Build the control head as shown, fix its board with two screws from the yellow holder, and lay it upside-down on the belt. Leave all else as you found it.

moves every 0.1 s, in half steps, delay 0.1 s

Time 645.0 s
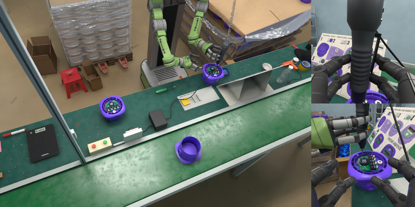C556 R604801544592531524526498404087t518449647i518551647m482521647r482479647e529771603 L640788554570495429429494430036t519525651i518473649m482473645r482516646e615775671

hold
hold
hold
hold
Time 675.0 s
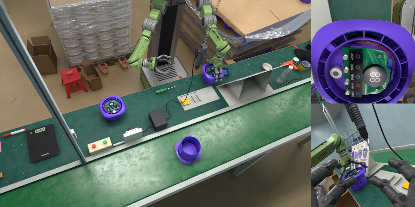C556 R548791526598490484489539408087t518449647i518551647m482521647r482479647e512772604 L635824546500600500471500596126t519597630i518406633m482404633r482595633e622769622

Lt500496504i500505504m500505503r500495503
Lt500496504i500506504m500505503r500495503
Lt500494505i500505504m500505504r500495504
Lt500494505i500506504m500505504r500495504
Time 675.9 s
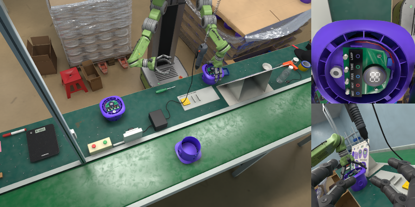C556 R548791526598490484489539408087t518449647i518551647m482521647r482479647e512772604 L635823546500600500471500596126t519586640i518412637m482412638r482587639e622769622

Lt500465510i500557512m500558512r500444511
Lt500461509i500562509m500563509r500438509
Lr500438509
Lm500562509
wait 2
L501482502
L500462504
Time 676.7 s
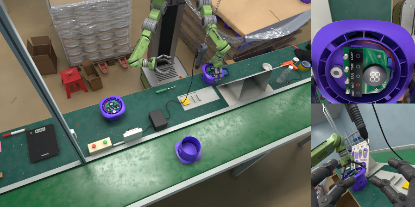C556 R548791526598490484489539408087t518449647i518551647m482521647r482479647e512772604 L635823546500600500471500596126t519583640i518416639m482416639r482584640e622768622

L503440512498498501500
L504432526
L509438540
L511450550
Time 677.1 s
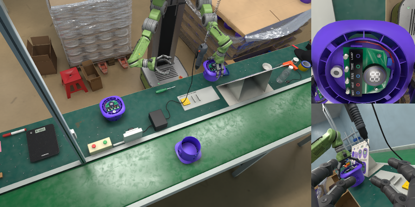C556 R548791526598490484489539408087t518449647i518551647m482521647r482479647e512772604 L636811549500600499470501595126t519583640i518416639m482416639r482584640e622763626

L510462548
L510470541
L506482525
hold
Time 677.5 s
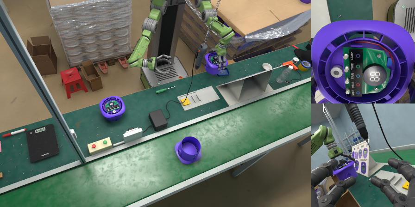C556 R548791526598490484489539408087t518449647i518551647m482521647r482479647e512772604 L638804559500600499470501595126t519583640i518416639m482416639r482584640e622761632

hold
hold
B500501500
B501508500
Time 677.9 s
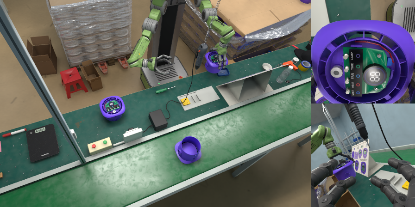C556 R548791526598490484489539408087t518449647i518551647m482521647r482479647e513772604 L638804559500600500470500595126t519583640i518416639m482416639r482584640e622761632

B501521500
B502536500
B503547501
B504554501
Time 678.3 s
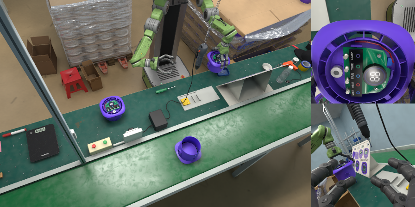C556 R557791529598490484489539409087t518449647i518551647m482521647r482479647e526772609 L648803562501600500470500595126t519583640i518416639m482416639r482584640e635761637

B504557501
B503554500
B503547500
B502536500
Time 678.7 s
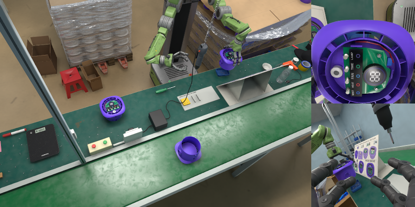C556 R582791537598491484489538408087t518449647i518551647m482521647r482479647e548772617 L673804571499600500470500595126t519583640i518416639m482416639r482584640e657761644

B501522500
hold
hold
Lt499463509i500561508r500440508
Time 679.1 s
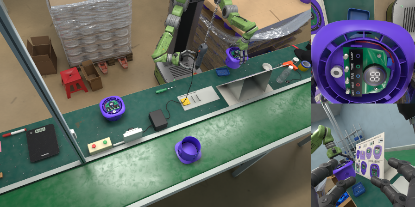C556 R590791540598491484489538408087t518449647i518551647m482521647r482479647e553772618 L680804574499600500470500595126t519583640i518416639m482416639r482584640e662761646

hold
hold
hold
hold
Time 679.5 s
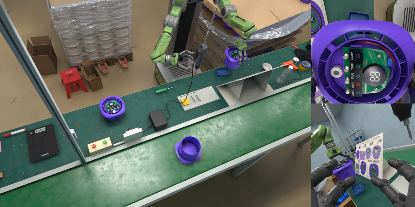C556 R588791540598490484489539408087t518449647i518551647m482521647r482479647e553772618 L679803573500600500470500595126t519583640i518416639m482416639r482584640e662761646

hold
hold
Rt500499500i500501500m500502500r500499500
Rt500489499i500511499m500517503r500483503
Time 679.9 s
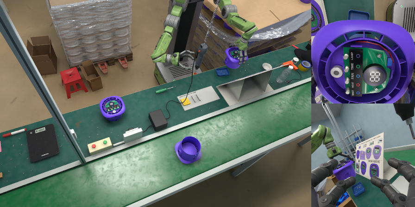C556 R589791540598490484489539408087t518449647i518551647m482521647r482479647e553772618 L679803573500600500470500595126t519583640i518416639m482416639r482584640e662761646

Rt500471494i500529494m500546500r500454500
Rt500460487i500543487m500565490r500435490
Rt500463482i500540483m500565479r500435479
Rt500477486
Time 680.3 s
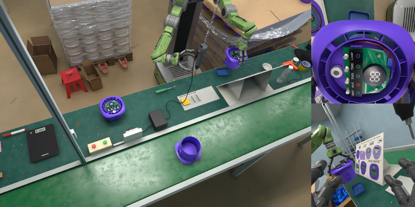C556 R589791540598490484489539408126t518423642i518577643m482560649r482440649e553772618 L679803573500600500470500595126t519583640i518416639m482416639r482584640e662761646

Rt500488491
Ri500504496
Rt500492493m500502498r500498498
Rt500498497i500501499
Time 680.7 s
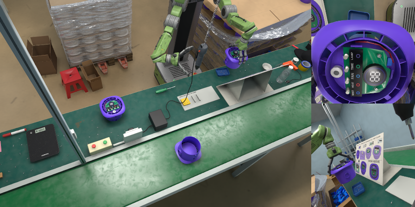C556 R589791540598490484489539408126t518399628i518601629m482602629r482398629e553772618 L679803573500600500470500595126t519583640i518416639m482416639r482584640e662761646

R502498503502500499500 L499496503498500504500
R502500503508496497500 L494492502491496515500
R505502504515494498500 L487488499482492528500
R508502505518492495500 L483486496479492537500i500562508
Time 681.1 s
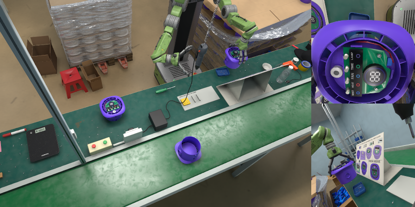C556 R589791540598490485491543410126t518399627i518602629m482602629r482398629e553772617 L678803573492600495468502595126t519583640i518416639m482416639r482584640e664761649

R508502505520492494500 L482486497475490542500
R508504505521490496500 L480484498473490543500
R508504505523490495500e499506487 L479484497473490543500e506506520
R508506505525490494500 L479486497474490545500
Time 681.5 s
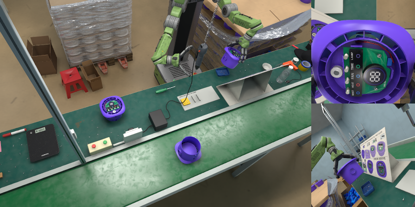C556 R590792541599488489498555416126t518399627i518602629m482602629r482398629e552772615 L673800571467592479461507592126t519583640i518416639m482416639r482584640e666763654

R508506505525490494500 L479488497474490545500
R508506505525490494500 L479486497473490543500
R508506505525490494500 L479488497473488543500
R508504505525490494500 L476488496474488545500
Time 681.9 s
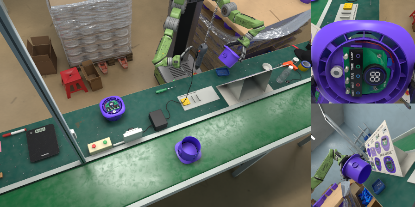C556 R592794541599485494507570428126t518399627i518602629m482602629r482398629e552772612 L668797569442571459451510587126t519583640i518416639m482416639r482584640e666766661

R508504505525490494500 L476488496474490545500m500562508r500441508
R508506505523492495500 L476488496473490543500
R508506505521492496500 L476490496473490543500
R506504506518492495500 L476490496475490542500
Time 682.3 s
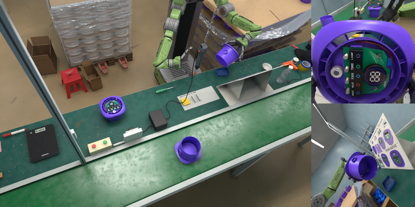C556 R594795542598481499516582445126t518399627i518602629m482602629r482398629e552772608 L661793567427535442440507580126t519583640i518416639m482416639r482584639e663774668

R506504506518492495500 L479490497477492538500
R505502504517492496500 L482492497479492535500
R505502504516494495500 L485494498482494528500
R505502504514494496500 L487494499486494523500
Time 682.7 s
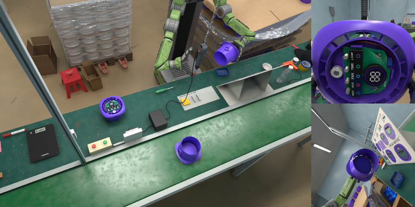C556 R595796543597477502522588458126t518399627i518602629m482602629r482398629e552772606 L657791566425504434434502575126t519583640i518416639m482416639r482584639e661778671

R515500505511496498500e500498493 L490494499489496516500e494522506
R539492506506498498500
R568484509
R590476511
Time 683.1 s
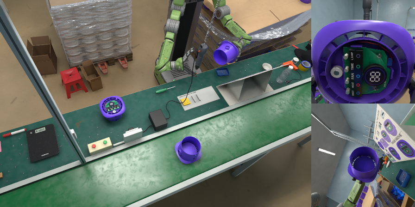C556 R601796543597475503525590465126t518399627i518602629m482602629r482398629e555771607 L655790565427493432432500573126t519583640i518416639m482416639r482584639e660781672

R602476515
R604478521
R598482527
R591486535
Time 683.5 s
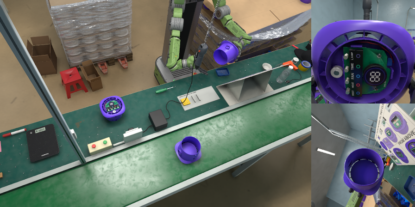C556 R623791546597475503525590465126t518399627i518602629m482602629r482398629e563771614 L655790565427493432432500573126t519583640i518416639m482416639r482584639e660781672

R580490537
R566492533
R554494529
R541496524
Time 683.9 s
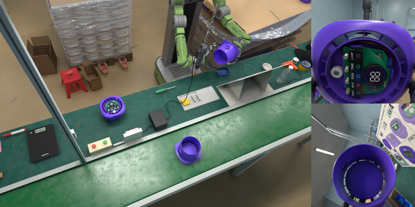C556 R640789553597475503525590465126t518399627i518602629m482602629r482398629e567771620 L655790565427493432432500573126t519583640i518416639m482416639r482584639e660781672

R529496515
R513498509
hold
hold
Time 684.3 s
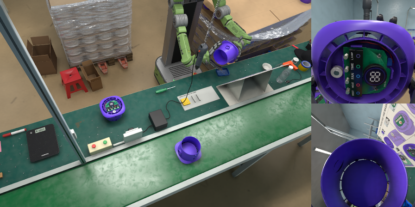C556 R645789556597475503525590465126t518399627i518602629m482602629r482398629e568771622 L655790565427493432432500573126t519583640i518416639m482416639r482584639e660781672

Lt500464509i500563508m500563508r500441509
hold
hold
L497498502
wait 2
Rt500501501i500499501m500499501r500501501
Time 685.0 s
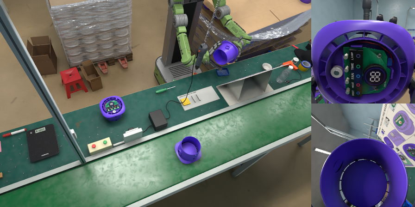C556 R645789556597475503525590465126t518399627i518602629m482602629r482398629e568771622 L655790565427494432432500573126t519583640i518416639m482416639r482584639e660781672

Rt500505505i500494504m500494504r500506504
Rt500505504
Rt500504503i500495503m500495503
Rt500507505i500495503m500495503r500504502
Ri500495503m500495503r500504502
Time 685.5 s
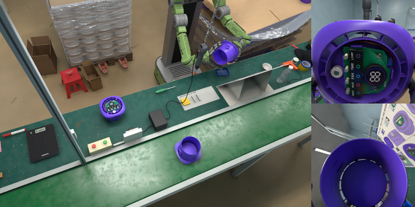C556 R645789556597475502525590465126t518405632i518595633m482596633r482404633e568771622 L655790565427494432432500573126t519583640i518416639m482416639r482584639e660781672

Ri500495503m500495503r500504502
Rt500504503i500496502m500496502r500504502
Rt500503503i500496502m500496502r500504503
Rt500503503i500494504m500494504r500504503
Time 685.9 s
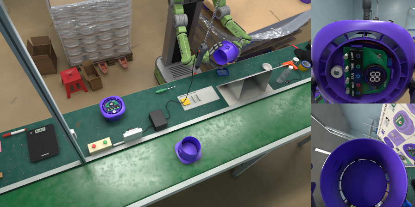C556 R645789556597475502525590465126t518411636i518590636m482591636r482409635e568771622 L655790565427494432432500573126t519583640i518416639m482416639r482584639e660781672

Rt500503503r500505504
Rt500505503r500506504
Rt500506504i500496503m500496503r500506504
Rt500505503i500496503m500496503r500506504
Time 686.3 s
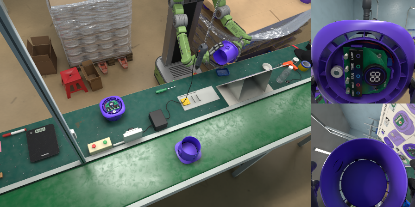C556 R645789556597475503525590465126t518417641i518585640m482585640r482415640e568771622 L655790565427494432432500573126t519583640i518416639m482416639r482584639e660781672

Ri500496503m500496503r500505503
Rt500503502i500496503m500495503r500505503
Rt500503502i500495503m500495503r500505503
Rt500503502i500495503m500495503r500505503
